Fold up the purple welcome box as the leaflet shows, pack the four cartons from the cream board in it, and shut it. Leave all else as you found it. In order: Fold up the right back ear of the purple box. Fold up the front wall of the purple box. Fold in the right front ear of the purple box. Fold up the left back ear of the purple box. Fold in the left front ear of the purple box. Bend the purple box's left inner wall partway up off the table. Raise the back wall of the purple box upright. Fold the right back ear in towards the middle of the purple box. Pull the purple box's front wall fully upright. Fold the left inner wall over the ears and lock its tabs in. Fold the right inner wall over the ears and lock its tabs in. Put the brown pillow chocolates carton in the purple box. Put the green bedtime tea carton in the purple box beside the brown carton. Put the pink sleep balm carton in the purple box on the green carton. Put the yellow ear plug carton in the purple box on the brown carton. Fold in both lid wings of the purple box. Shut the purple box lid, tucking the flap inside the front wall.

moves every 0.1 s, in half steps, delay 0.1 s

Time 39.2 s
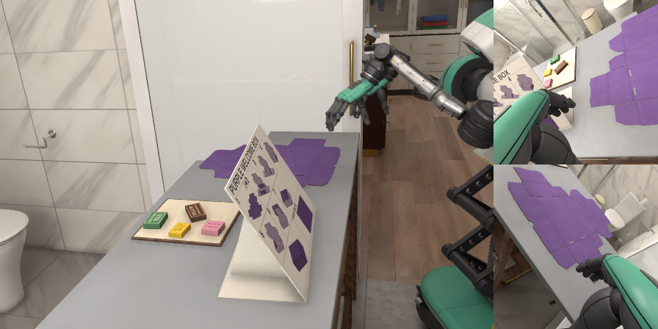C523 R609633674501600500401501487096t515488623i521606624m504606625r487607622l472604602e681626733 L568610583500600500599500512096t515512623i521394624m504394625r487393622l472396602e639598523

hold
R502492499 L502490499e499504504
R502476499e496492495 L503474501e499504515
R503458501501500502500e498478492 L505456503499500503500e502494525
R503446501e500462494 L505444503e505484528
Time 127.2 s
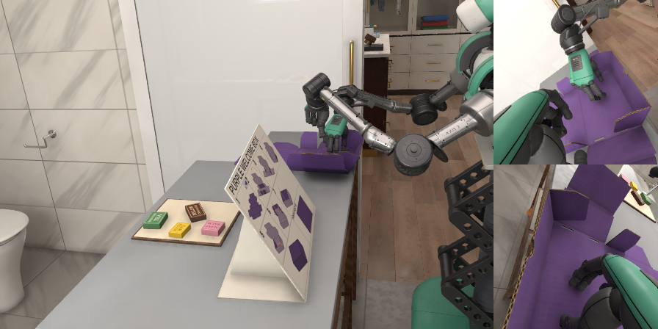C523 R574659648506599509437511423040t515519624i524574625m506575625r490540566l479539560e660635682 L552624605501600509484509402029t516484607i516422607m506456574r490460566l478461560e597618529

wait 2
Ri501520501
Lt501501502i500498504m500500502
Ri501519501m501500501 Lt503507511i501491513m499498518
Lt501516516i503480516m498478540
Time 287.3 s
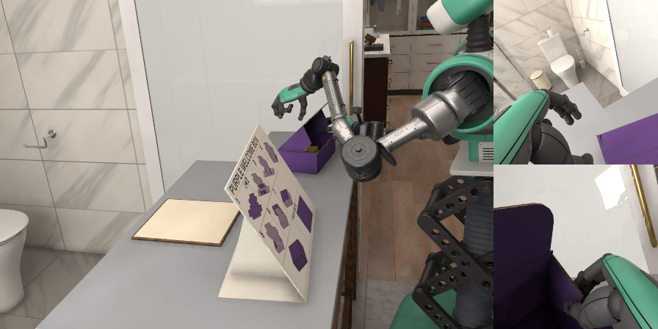C523 R561642666412538528514463592000t517538624i522554627m505548621r490543556l478542551e677647659 L528608620501597524591509459050t515486624i524420625m507421625r490459566l478461559e561612528

L504472539472524490500
Ri497480491 L512478549472522490500
L520484561474522490500
L534494573478518490500
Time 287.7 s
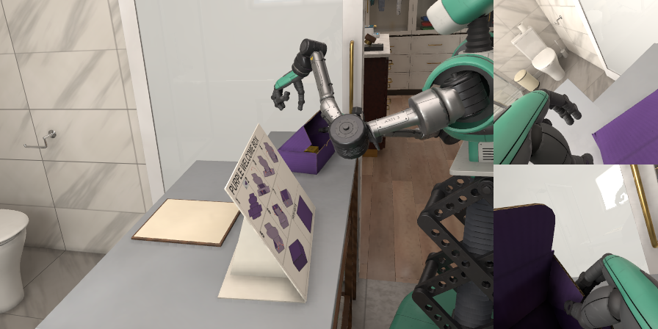C523 R561642666412538529514463592000t517538624i526554627m505547621r490543556l478542551e677647659 L531603629511599502582492444050t515486624i524420625m507421625r490459566l478461559e559601545

Ri494483492m500496498 L543506581481514494500
L546512582484512495500e517466579
L543510574485512494500e517456564
Ri498481491 L528506548e509468535
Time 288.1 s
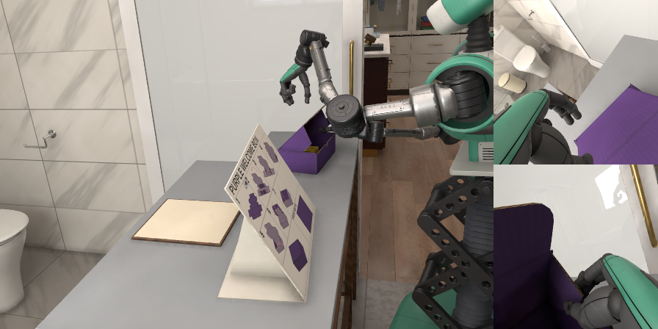C523 R560642666412538528514463592000t516538624i521554626m506548621r490543556l478542551e677647659 L539605643515598489576481438050t515486624i524420625m507421625r490459566l478461559e562593561

hold
hold
hold
R500516500 L498500501500500500500
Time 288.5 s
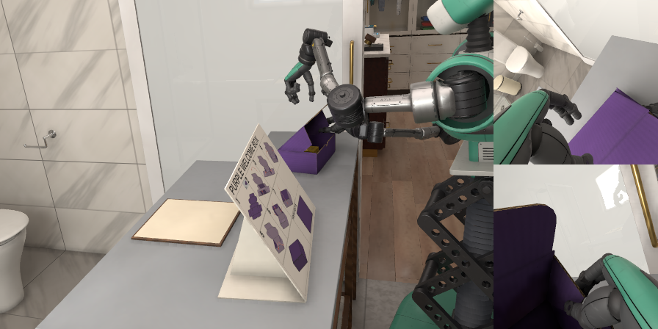C523 R560642666412538528514463592000t516538624i521554626m506548622r490543556l478542551e677647659 L542605647516598487575479437050t515486624i524420625m507421625r490459566l478461559e562592562

R501520502
hold
R499520503
hold
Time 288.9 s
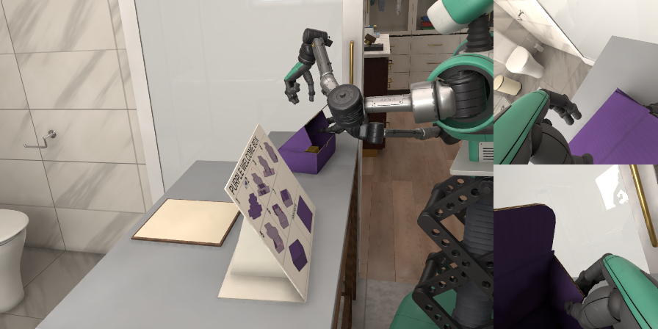C523 R561642666412537528514463592000t516538624i521554626m506549621r490543556l478542551e677647659 L542605647516598486575479437050t515486624i524420625m507421625r490459566l478461559e562592563

Rm499495498
L502504499
L523518486500490500500
L544534475500482500500
Rm499494497 L543538476
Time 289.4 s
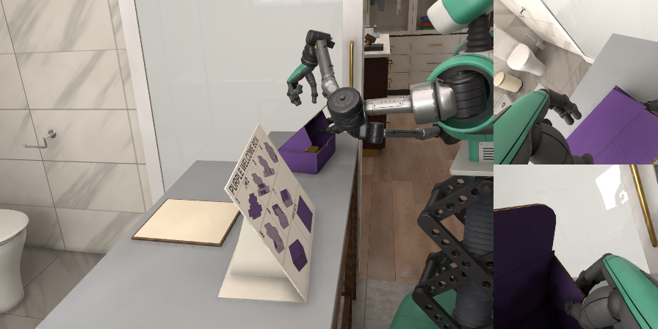C523 R560642666411537528514463592000t516538624i521554626m506549622r490543556l478542551e677647659 L548610643517598488579480443050t515486624i524420625m507421625r490459566l478461559e562596560

L531530486
L520524491
Rt503527487i498482492 L515522495
L511524496
